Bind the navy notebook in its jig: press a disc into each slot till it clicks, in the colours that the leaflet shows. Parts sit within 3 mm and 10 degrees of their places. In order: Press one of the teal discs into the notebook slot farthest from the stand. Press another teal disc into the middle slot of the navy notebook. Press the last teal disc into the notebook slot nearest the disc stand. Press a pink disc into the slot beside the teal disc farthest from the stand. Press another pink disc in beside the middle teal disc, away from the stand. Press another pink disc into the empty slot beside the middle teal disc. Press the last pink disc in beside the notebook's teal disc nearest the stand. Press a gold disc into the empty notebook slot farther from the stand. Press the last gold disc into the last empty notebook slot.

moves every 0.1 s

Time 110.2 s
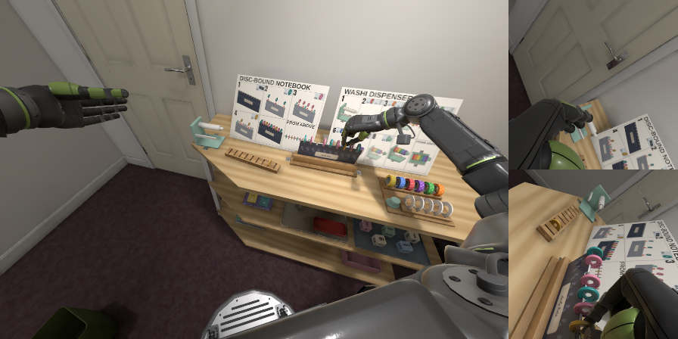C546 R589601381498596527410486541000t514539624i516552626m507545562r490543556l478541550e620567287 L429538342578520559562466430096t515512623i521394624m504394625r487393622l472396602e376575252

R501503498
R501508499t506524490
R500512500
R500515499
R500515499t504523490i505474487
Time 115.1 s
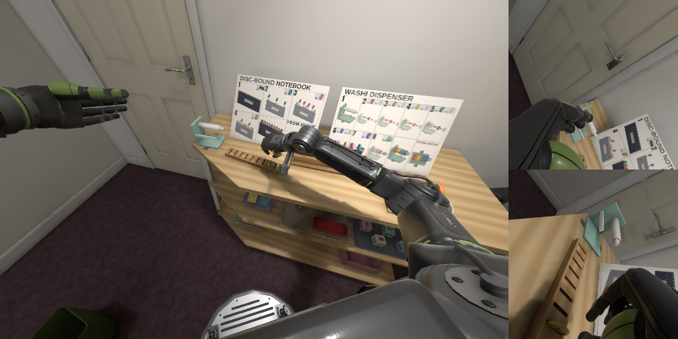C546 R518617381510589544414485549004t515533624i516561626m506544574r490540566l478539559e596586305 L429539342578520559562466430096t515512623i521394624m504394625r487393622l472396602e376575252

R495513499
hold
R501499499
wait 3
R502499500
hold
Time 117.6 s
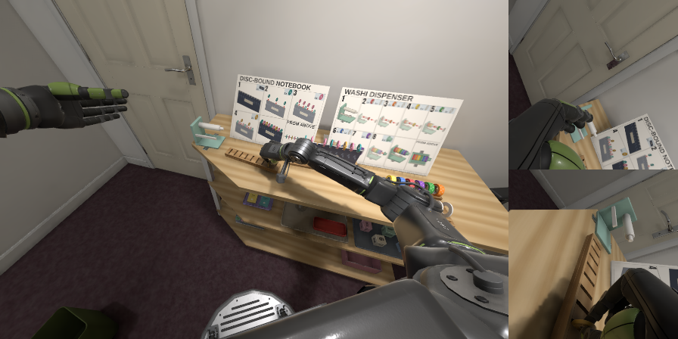C546 R518626381510589544414485549000t515539624i516553625m506544571r490540563l479539557e594590303 L429539342578520559562466430096t515512623i521394624m504394625r487393622l472396602e376575252

R501490499m500500497r500500497l501500498
R501480499m500500497l500500498e502490505
R504468500m500500497r500500497l500500498e505484506
R509460500499499500500
R519457502498498501500m500500497r500501497l500501498
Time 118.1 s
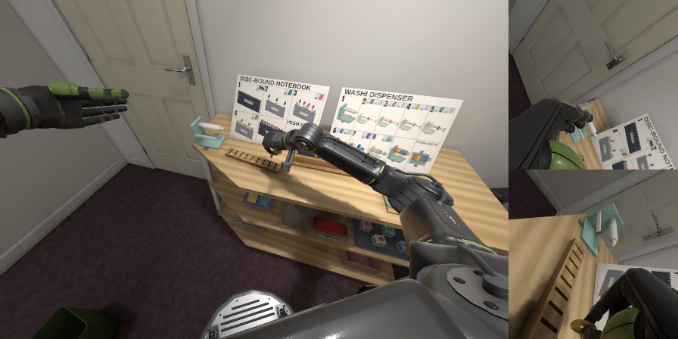C546 R521611382509589544414485548000t515539624i516553625m506544567r490540559l479540554e597584305 L429539342578520559562466430096t515512623i521394624m504394625r487393622l472396602e376575252

R529458503496497501500
R536461504496497501500m500500497l500501498
R539465505496497501500m500501498r499501498
R543471506495496502500
R547479507494496502500
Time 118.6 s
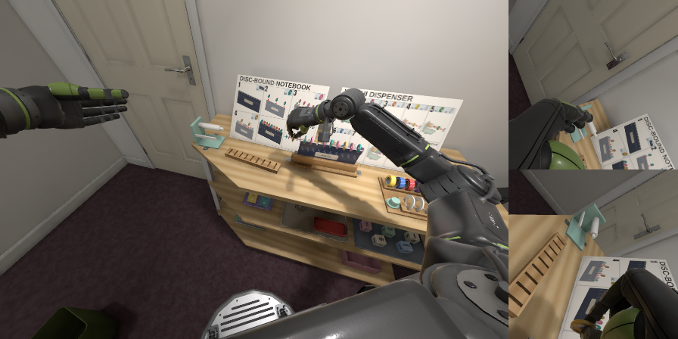C546 R542593385504593537411486544000t515539624i516553625m506545564r490542556l478541551e606572303 L429539342578520559562466430096t515512623i521394624m504394625r487393622l472396602e376575252

R549488507494496502500
R549495507494495502500m500500499r500502499l500501499
R546500506495495501500
R537505505496496501500
R522513503
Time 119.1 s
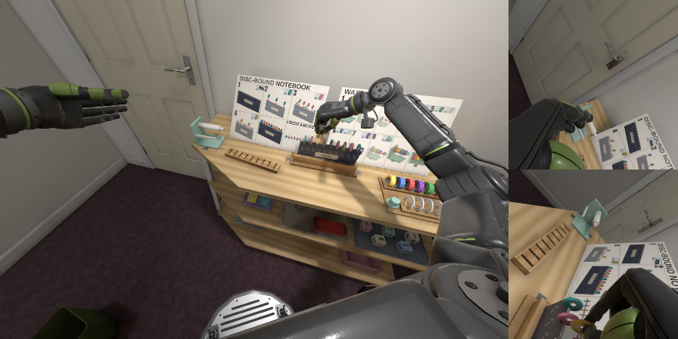C546 R565593388498596528408487538000t515539624i516553625m506545563r490543556l478542551e610569299 L429539342578520559562466430096t515512623i521394624m504394625r487393622l472396602e376575252

R509517501
R502511499
hold
hold
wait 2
R499499499
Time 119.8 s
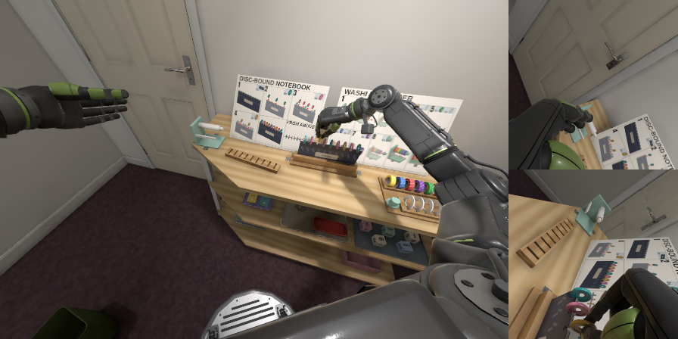C546 R566598388499596528408488538000t515539624i516553625m506545563r490543556l478542551e611570298 L429539342578520559562466430096t515512623i521394624m504394625r487393622l472396602e376575252

R498499498
hold
hold
hold
R499500499499502499500
R498502499498503499500
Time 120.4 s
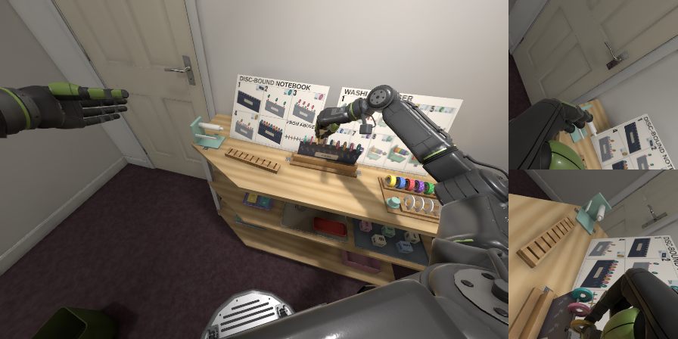C546 R566598388500596527409489540000t515539624i516553625m506545563r490543556l478542551e611570298 L429539342578520559562466430096t515512623i521394624m504394625r487393622l472396602e376575252

R498504498499502499500
R499506498
R500507499
R500506499
R500504499
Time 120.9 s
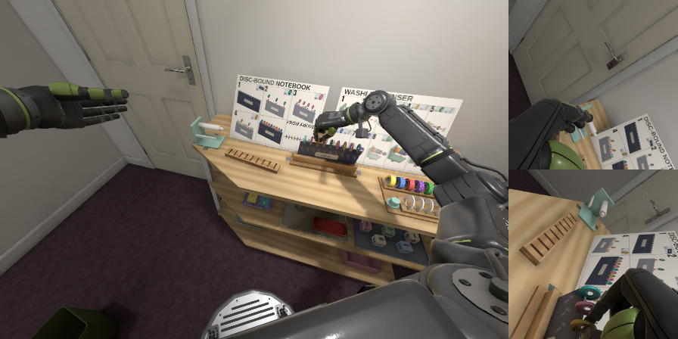C546 R565602388501596526409489541000t514539624i516553625m506545563r490543556l478542551e611572298 L429539342578520559562466430096t515512623i521394624m504394625r487393622l472396602e376575252

hold
hold
R500505499
R500509499t505523490
R500512499
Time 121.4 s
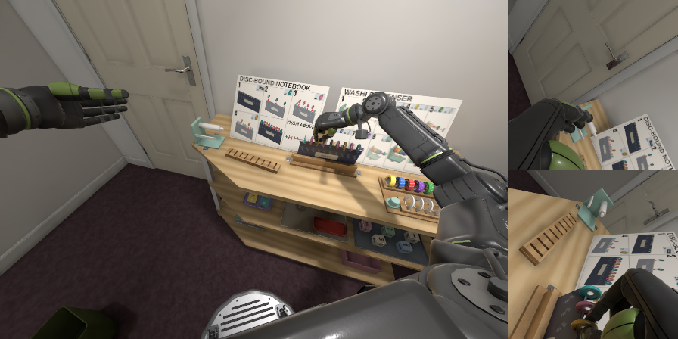C546 R566602388500596527410489541000t514540623i516553625m506545563r490543556l478542551e611572298 L429539342578520559562466430096t515512623i521394624m504394625r487393622l472396602e376575253

R500515500
R501515500t504522490i505475488
hold
R500515500
hold
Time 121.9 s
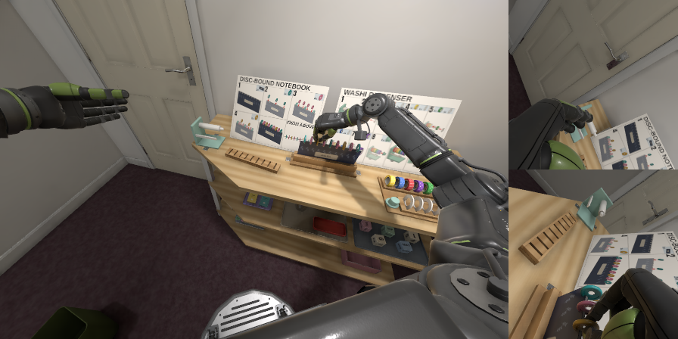C546 R566603389500596528410488541000t512541623i516553626m506545563r490543556l478542551e611572299 L429539342578520559562466430096t515512623i521394624m504394625r487393622l472396602e376575253

hold
R500508499
R500502499
R500497500
R500493499
R500492498
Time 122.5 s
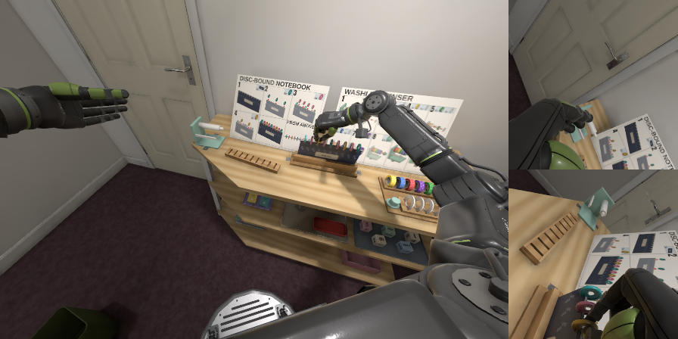C546 R566602388501597526409490541000t513540623i516553626m506545563r490543556l478542551e610572298 L429539342578520559562466430096t515512623i521394624m504394625r487393622l472396602e376575252

hold
hold
hold
hold
R499501499t504527487i506471484
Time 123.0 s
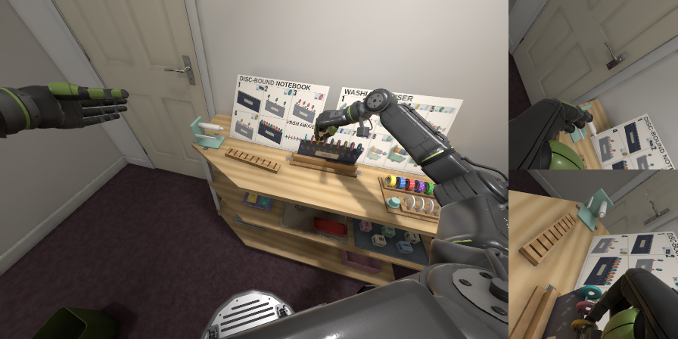C546 R566601387501596526409489541000t513540623i516553626m506545563r490543556l478542551e611571298 L429539342578520559562466430096t515512623i521394624m504394625r487393622l472396602e376575252

R499503499t504525488i506472485
R499502499t501509497i502490496
R499500499t500499500i500501500
R499499499t500497500i499503500
Rt500497500i499503500
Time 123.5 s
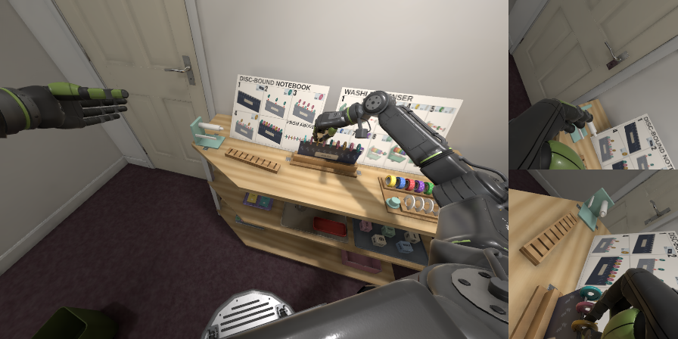C546 R565602388501596526409489541000t513538623i516555626m506545563r490543556l478542551e610572298 L429539342578520559562466430096t515512623i521394624m504394625r487393622l472396602e376575252

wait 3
R499499499t501498500i500503500
Rt501497500e500497502
R499497499
R500489499i499505501
R500479499t500490501i498513501m500500502r500499502l500499501
